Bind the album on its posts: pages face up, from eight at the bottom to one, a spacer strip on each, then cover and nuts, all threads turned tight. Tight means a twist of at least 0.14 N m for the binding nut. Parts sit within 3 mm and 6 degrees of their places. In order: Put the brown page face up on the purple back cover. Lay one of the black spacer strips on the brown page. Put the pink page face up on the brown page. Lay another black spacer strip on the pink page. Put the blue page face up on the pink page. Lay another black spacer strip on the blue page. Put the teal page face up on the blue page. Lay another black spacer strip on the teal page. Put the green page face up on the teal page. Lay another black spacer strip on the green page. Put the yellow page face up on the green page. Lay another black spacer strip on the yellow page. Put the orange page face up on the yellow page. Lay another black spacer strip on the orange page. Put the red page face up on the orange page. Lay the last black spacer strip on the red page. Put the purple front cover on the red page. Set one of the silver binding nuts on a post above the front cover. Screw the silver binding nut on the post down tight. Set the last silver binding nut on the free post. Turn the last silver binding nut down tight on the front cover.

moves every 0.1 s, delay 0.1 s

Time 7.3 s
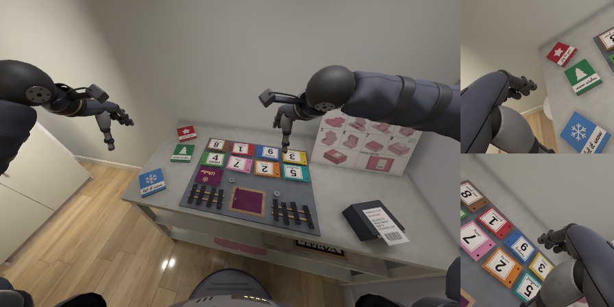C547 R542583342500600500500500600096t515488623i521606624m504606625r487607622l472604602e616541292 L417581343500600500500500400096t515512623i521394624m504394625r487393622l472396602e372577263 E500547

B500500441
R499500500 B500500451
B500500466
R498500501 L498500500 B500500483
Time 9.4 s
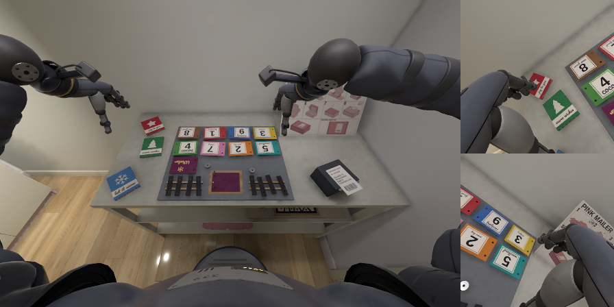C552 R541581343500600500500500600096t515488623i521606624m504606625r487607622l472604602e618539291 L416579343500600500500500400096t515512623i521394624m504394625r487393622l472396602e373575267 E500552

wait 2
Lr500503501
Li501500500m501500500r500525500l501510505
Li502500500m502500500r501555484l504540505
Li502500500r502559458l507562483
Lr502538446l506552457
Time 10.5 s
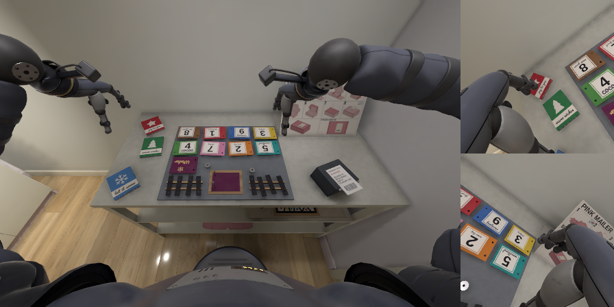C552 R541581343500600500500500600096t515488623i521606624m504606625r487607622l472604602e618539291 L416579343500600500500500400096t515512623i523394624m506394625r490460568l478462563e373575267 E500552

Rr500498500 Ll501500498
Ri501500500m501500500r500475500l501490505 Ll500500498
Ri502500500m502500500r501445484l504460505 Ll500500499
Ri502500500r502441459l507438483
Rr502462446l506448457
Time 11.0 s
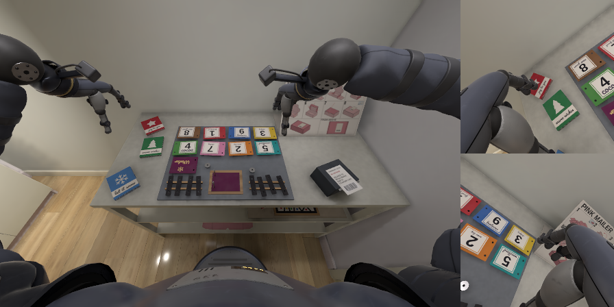C552 R541581343500600500500500600096t515488623i522605624m505606625r488578620l473590609e618539291 L416579343500600500500500400096t515512623i523394624m506394625r490460567l479462560e373575267 E500552

Rr501487462l503476456
Rr501499484l500498473
Rl500500493
R500503500r500500499l501500498 L500503501
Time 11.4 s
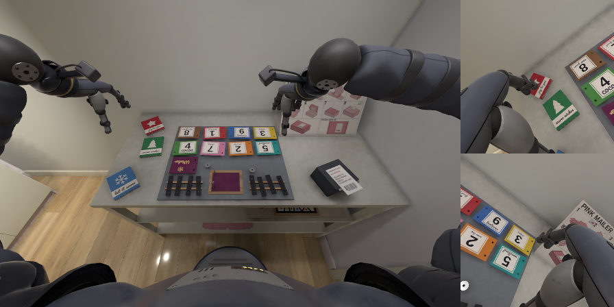C552 R541581343500600500500500600096t515488623i523606624m506606625r490540568l478538563e618539291 L416579343500600500500500400096t515512623i523394624m506394625r490460567l479462560e373575267 E500552

R500515499500498500500r500500499l501500498 L502515504
R500527497500496500500l501500498 L505527510
R499532495500491500500l500500499 L512533523
R499533493501487500500 L518533535
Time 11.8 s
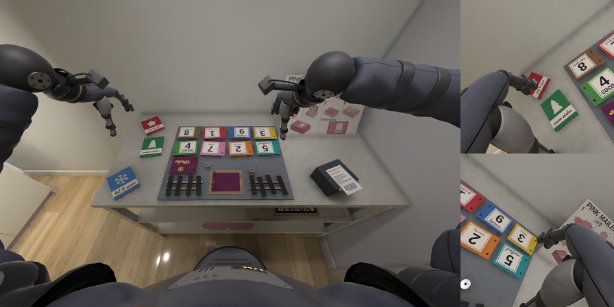C552 R541587343501600500497500600096t515488623i523606624m506606625r490540566l479539560e619542291 L417585345500600500500500400096t515512623i523394624m506394625r490460567l479462560e373577267 E500552

R499532492501484501500 L521530542
R499529492500484501500t500504501i500497501m500496500 L522529543t500496501i500503501m500504500
R499528492500486500500t500505501i500495501m500498500r500500499l500501499e507511492 L522528543t500495501i500505501m500502500r500500499l500499499
R499528493501490500500t500503501i500497501m500497500r500501500e505510494 L521528543t500497501i500503501m500503500
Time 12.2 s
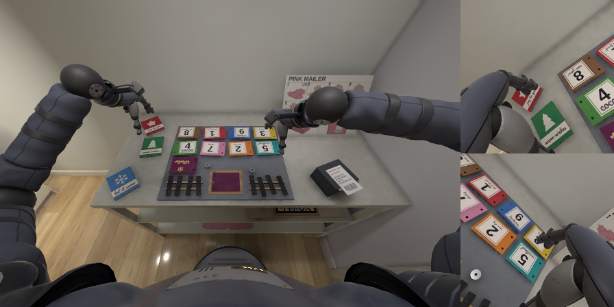C552 R540600339500600501475499597096t515489623i523605624m506606625r490540566l479538560e623550287 L425598362500600499500499400096t515511623i523395624m506395625r490460567l479462560e383585278 E500552

R499529496500494501500r500501500 L521529543502499500500
R500529498r500500501 L521529544
R501529500500499500500 L521528544
R500529500 L521528543
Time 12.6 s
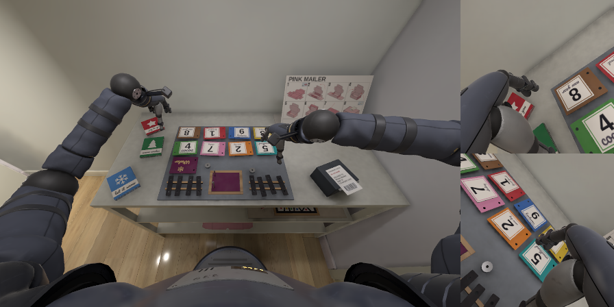C552 R540613337499600501465499594096t515491624i523602625m506603625r490541566l479539559e625555285 L434611380500600500501500400096t515509624i523398625m506397625r490460566l479461559e396591290 E500552

R499530500 L521530542
R500528500 L518531538
R500521500e498507502 L513532526
R500512499 L507531513
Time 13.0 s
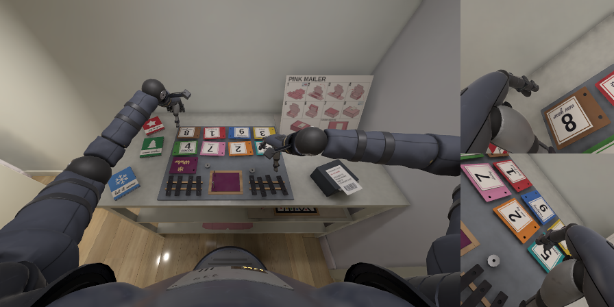C552 R540625337500600501465499594096t515492624i523602625m506603625r490540567l479539559e624561286 L443624398500600500501500400096t515508624i523398625m506397625r490460566l479461559e412592301 E500552

R500504499 L501525504
R500501499 L499518501
L500509500
L500503500
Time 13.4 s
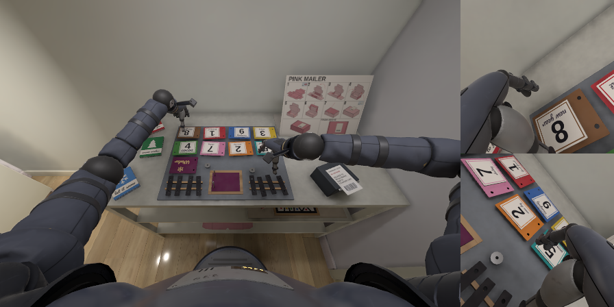C552 R540628337500600501465499594096t515492624i523602625m506603625r490540567l479539559e623562287 L444635402500600501501501400096t515508624i523398625m506397625r490460566l479461559e417594302 E500552

hold
hold
L500499500
hold
hold
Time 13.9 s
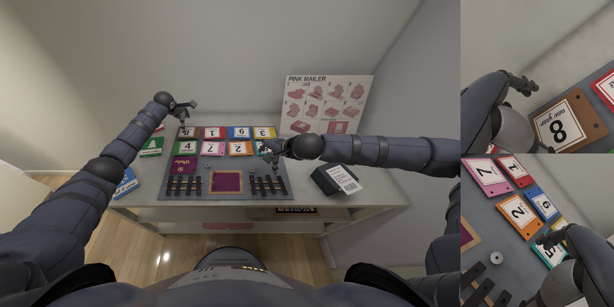C552 R540628337500600501465499594096t515492624i523602625m506603625r490540567l479539559e623562286 L444636402500600501501501400096t515508624i523398625m506397625r490460566l479461559e417595301 E500552

L501502501
L501505502
L500510501
L500514500
L500516500
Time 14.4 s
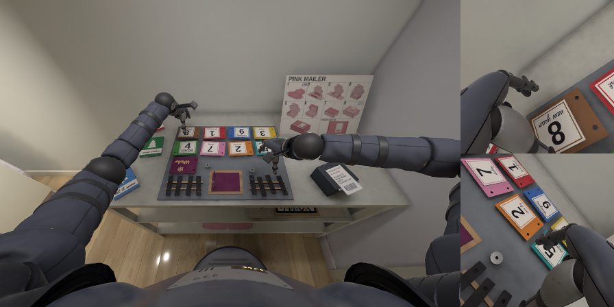C552 R540628337500600501465499594096t515492624i523602625m506603625r490540567l479539559e623562286 L445638402500600501501501400096t515508624i523398625m506397625r490460566l479461559e418595302 E500552

L500516500
L500516500
L500516500
L500516500
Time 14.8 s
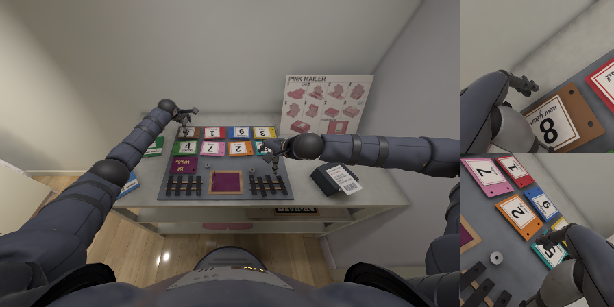C552 R540628337500600501465499594096t515492624i523602625m506603625r490540567l479539559e623562286 L445645402500600501501501400096t515508624i523398625m506397625r490460566l479461559e419597301 E500552

L500514499
L500511499
L500507500
hold
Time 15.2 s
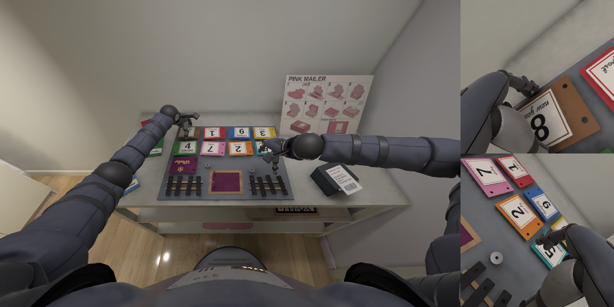C552 R540628337500600501465499594096t515492624i523602625m506603625r490540567l479539559e623562286 L445651402500600501501501400096t515508624i523398625m506397625r490460566l479461559e421599300 E500552

hold
Lm500501500
Lt500495500i501505500m500505500
hold
Lt500496500i500504500m500505500
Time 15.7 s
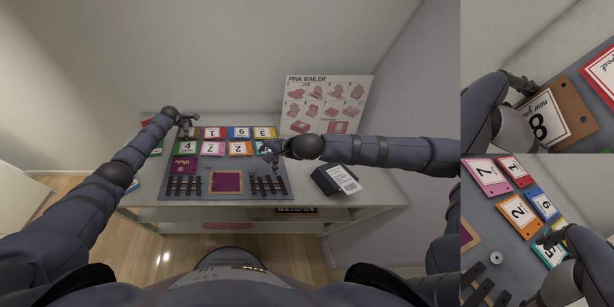C552 R540628337500600501465499594096t515492624i523602625m506603625r490540567l479539559e623562286 L445652402500600501501501400093t515507625i523399626m506399625r490460566l479461559e421599301 E500552

Lt500499500i500499500m500501500
Lt500494502i499502501m500502501r500500499l500500499
Lt500490502i500503501m500503500r500500497l500500497
Lt500491502m500504500l501500497
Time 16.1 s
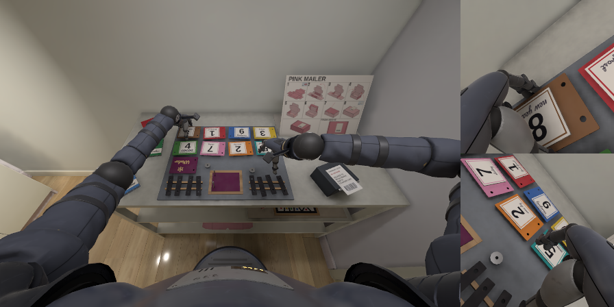C552 R540628337500600501465499594096t515492624i523602625m506603625r490540567l479539559e623562286 L445652402500600501501501400088t515505624i524401626m506402625r490460565l479461559e421599301 E500552

Li500504501m500505500r500500497
Lt500493501r500500497l501499498
Ll500500498
Lr500500497l500500498
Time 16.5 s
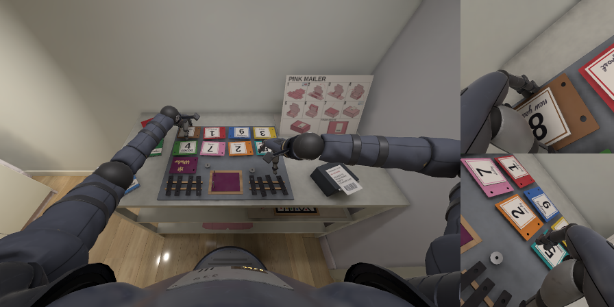C552 R540628337500600501465499594096t515492624i523602625m506603625r490540567l479539559e623562286 L445652402500600501501501400087t515503625i524402626m506402625r490460562l479460556e421599301 E500552

L500497499r500500497l500500498
L501493499
L504483494500506501500r500499498l500499498e488496498
L509472487500516501500e478494494
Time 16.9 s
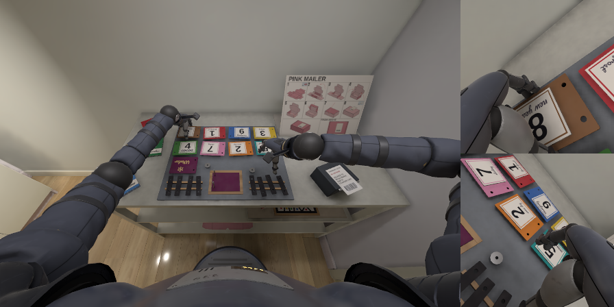C552 R540628337500600501465499594096t515492624i523602625m506603625r490540567l479539559e623562286 L445650402500600501501501400087t515504625i524402626m506402625r491460558l479460553e421599300 E500552

L515468477500528500500
L522471468500538499500r499499499l500499499
L526480462500545499500
L528490461499547500500
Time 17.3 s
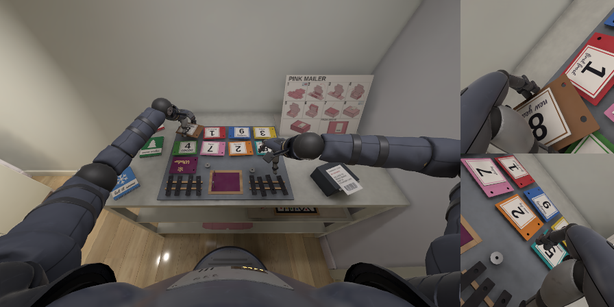C552 R540628337500600501465499594096t515492624i523602625m506603625r490540567l479539559e623562287 L451638393500600502464502407087t515504625i524402626m506402625r490459557l478459552e411597297 E500552

L529497461499548500500r500499499
L529499461499548499500
L528500461499548499500
L528500461499548499500
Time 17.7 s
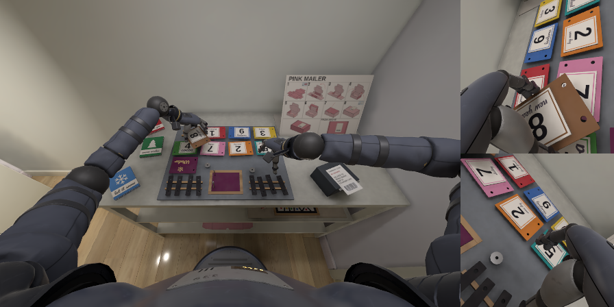C552 R540628337500600501465499594096t515492624i523602625m506603625r490540567l479539559e623562286 L463636377500600501413501451087t515504625i524402626m506402625r490458556l478458551e408596295 E500552

L529500461499548499500
L529499461499547499500
L529500460499547500500
L529500460499548500500
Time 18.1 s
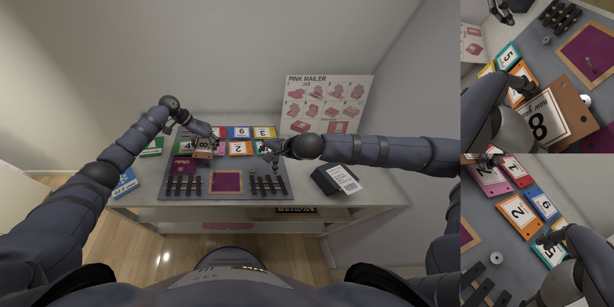C552 R540628337500600501465499594096t515492624i523602625m506603625r490540567l479539559e623562286 L475635360501600501402501518087t515504625i524402626m506402625r490458556l478458551e415596299 E500552

L529500461499548500500
L529500461499548500500e529493513
L529499461499547500500e525483516
L528499461499547500500e524475518
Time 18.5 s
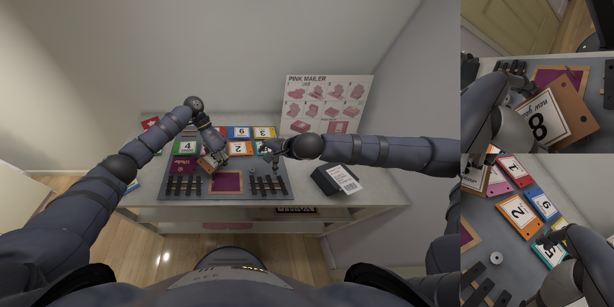C552 R540628337500600501465499594096t515492624i523602625m506603625r490540567l479539559e623562286 L487636343501600500437501577087t515504625i524402626m506402625r490458556l478458551e426595305 E500552

L524499466499541500500e523473517
L519500474499532500500e520476513
L512500483499520500500e515483509
L505500492500509500500e506489505
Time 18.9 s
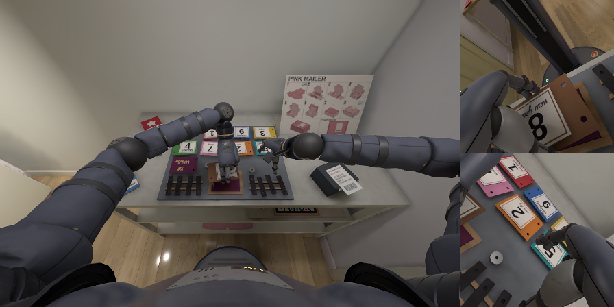C552 R540628337500600501465499594096t515492624i523602625m506603625r490540567l479539559e623562287 L497636329500600499491501600087t515504625i524402626m506402625r490458556l478458551e435584312 E500552

L501500498e501494502
hold
L500500500499500499500
hold
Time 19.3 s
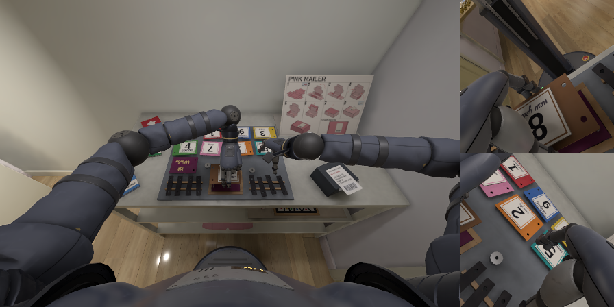C552 R540629337500600501465499594096t515492624i523602625m506603625r490540567l479539559e623562286 L499636327500600499499501600087t515504625i524402626m506402625r490458556l478458551e437581313 E500552

L500500500500500500500
hold
hold
hold
L500501501e501495502
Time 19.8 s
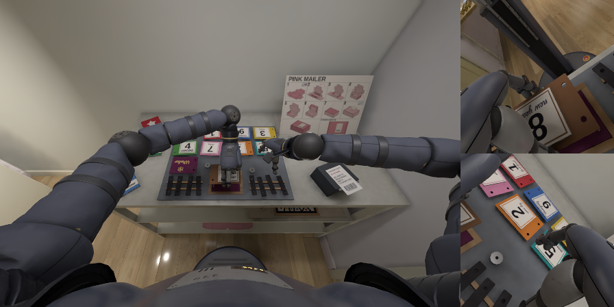C552 R540629337500600501465499594096t515492624i523602625m506603625r490540567l479539559e623562286 L499636327500600499499501600087t515504625i524402626m506402625r490458556l478458551e437582313 E500552

L500504501e500494502
L499508501e502497502
L499510500e502500501
L500510500
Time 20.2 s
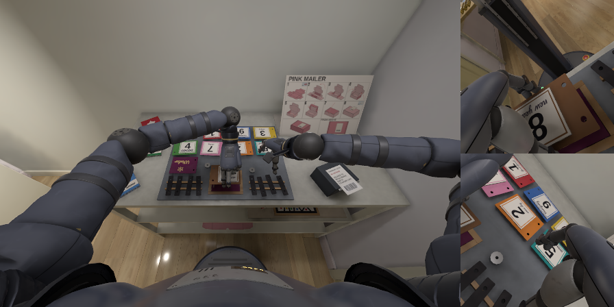C552 R540628337500600501465499594096t515492624i523602625m506603625r490540567l479539559e623562286 L499638328500600499499502600086t515504625i524402626m506402625r490458556l478458551e437580313 E500552

L500508500
L500505500
L500502500
hold
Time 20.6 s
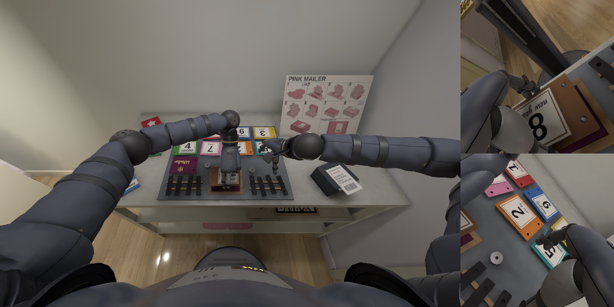C552 R540628337500600501465499594096t515492624i523602625m506603625r490540567l479539559e623562286 L499641328500600499499501600086t515504625i524402626m506402625r490458556l478458551e437581313 E500552

hold
L500500499
L500503499t499493501i500502500m500504500r500499500
L500507500t499494501m500503500
L500513500r500500501l500500501
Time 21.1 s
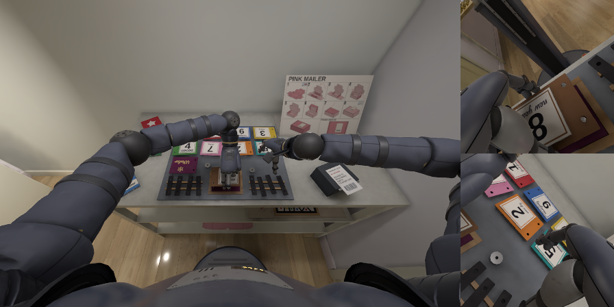C552 R540628337500600501465499594096t515492624i523602625m506603625r490540567l479539559e623562286 L499642328500600499499501600087t515504625i524402626m506402625r490457556l478458551e437581313 E500552

L500517500
L500518500t500495500
L500516500r500500501l501501501
L500510500t500495501i500502500
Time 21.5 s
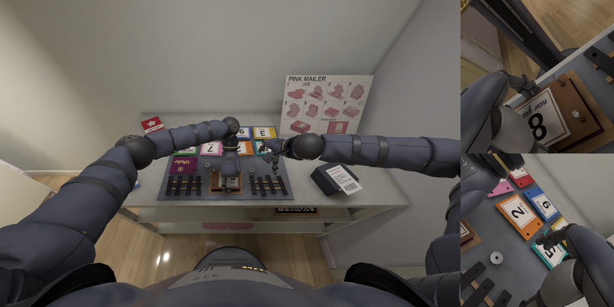C552 R540628337500600501465499594096t515492624i523602625m506603625r490540567l479539559e623562286 L499649328500600498499502600087t515504625i524402626m506402625r490458557l478458552e439585312 E500552

L500505500t500496501i500501500m500502500
Lt500499500m500501500l500499500
Lt500501500i500499500m500499500r500500499
Lt500502500i500498500m500498500
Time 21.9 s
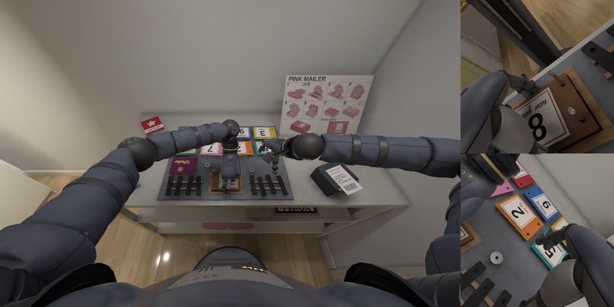C552 R540628337500600501465499594096t515492624i523602625m506603625r490540567l479539559e623562286 L499651328500600498499502600088t515505624i524402625m506402625r490458558l478459552e440586311 E500552

Lt500503500i500496500m500496500
Li500497500
Lt500502500m500497500r500501504l500501502
Ll501502505
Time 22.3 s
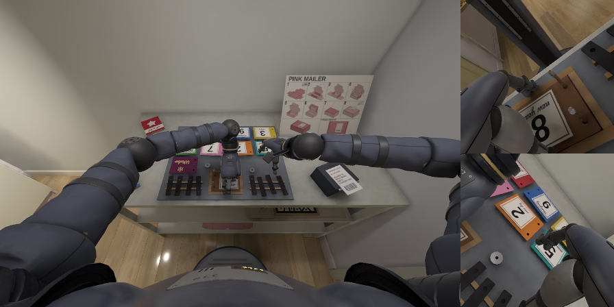C552 R540628337500600501465499594096t515492624i523602625m506603625r490540567l479539559e623562286 L499651328500600499499501600095t514508624i524398625m506398625r490458557l478458552e440586311 E500552

Lt501501500l500501503
Li500499500r500500502l500500503
Lr500500502l500500502
hold
Lr500500502
R499501500 L499499500r500500502l500500501
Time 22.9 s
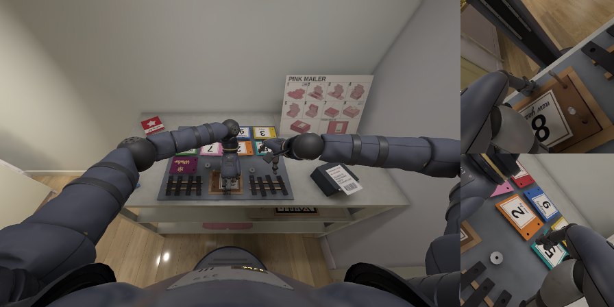C552 R540628337500600501465499594096t515492624i523602625m506603625r490540567l479539559e623562286 L499651328500600499499501600096t515509624i524397625m506397625r490459563l478460558e440586311 E500552

R497504500501502500500 L498495502500497500500
R494508499501504500500 L495489505500491500500r500500502
R486517498502508501500 L488479512500479500500r500501501l501501501e476490501
R479526498504512501500 L482471519500468500500e464487499
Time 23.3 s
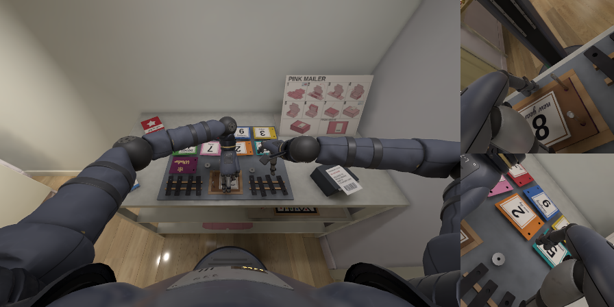C552 R538631337499600502469498595096t515492624i523602625m506603625r490540567l479539559e622564288 L497648329500600499490501599096t515509624i524397625m506397625r490459565l478460559e437585312 E500552

R473530497505515501500 L477470524500459500500r500501501e456489494
R473529497506515501500 L475475526500455500500t500499500e453492489
R479524497505512500500 L475485527500453500500i500501500m500501500e455496485
R488518498503507500500 L476494527500453500500e458499482
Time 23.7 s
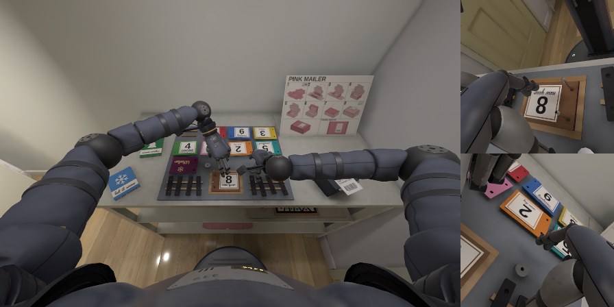C552 R528643336499600510490490599096t515492624i523602625m506603625r490540567l479539559e611576296 L488636340501600499434501575096t515508624i524397625m506397625r490460566l479461560e420580309 E500552

R495511499501503500500 L476499526500454500500e461499480
R499507499 L475500526500454500500i500497499e464498480
R500505500 L475499527500453500500e467496480
R500503500 L475500527500453500500e471494481
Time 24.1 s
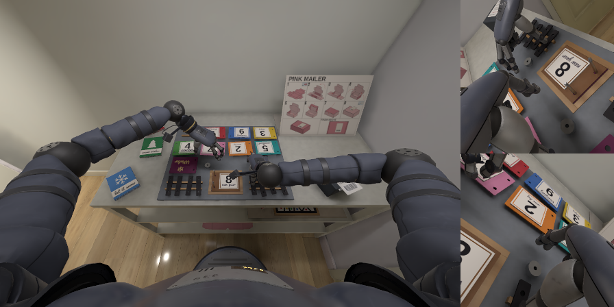C552 R526648336499599511494489599096t515492624i523602625m506603625r490540567l479539559e606582298 L477635352501600499401501515093t515508624i523402627m506398625r490460566l479461560e403579301 E500552

R500501499 L476500527501453500500e475491483
R501501497 L476500526501454500500
R501501496 L479500523500460500500
R501501496 L484500519500468500500
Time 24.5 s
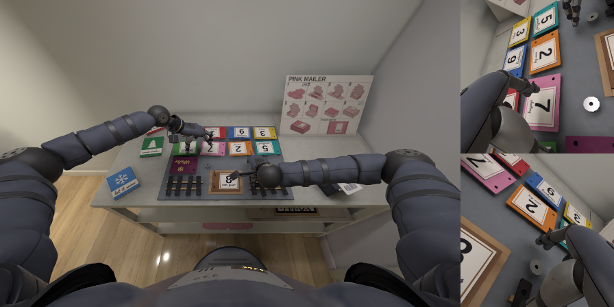C552 R526648336499599511494489599096t515492624i523602625m506603625r490540567l479539559e606582298 L466636363501600500414501449094t515508624i523401626m506398625r490460566l479461560e393576294 E500552

R501497497 L490500512500480500500
R501493496500500500500 L496500505501490500500
R501492488498500500500
R501493478495500500500
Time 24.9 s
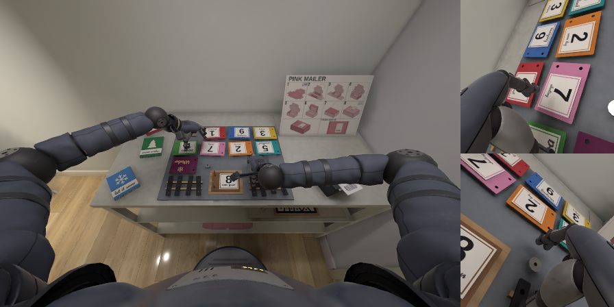C552 R526646333499599511494489599096t515492624i523602625m506603625r490540567l479539559e606582297 L463635367501600501430502429094t515508624i523401626m506398625r490460566l479461560e391575293 E500552

R501496472494500499500e503498499 L500500500
R501499472494500499500e502498500
R501500482496500500500
R501500492498500500500
